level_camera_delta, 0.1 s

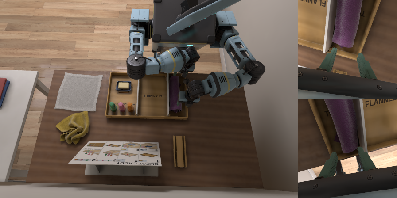R 206 1034 611, -15 99 0, -99 -15 2, 50. L 214 1029 408, -13 99 1, 99 13 -2, 50. Base. Camera 1157, 1 92 39, 100 -1 0

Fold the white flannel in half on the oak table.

R498499499500500500494 L499499499500499500494 B500500500
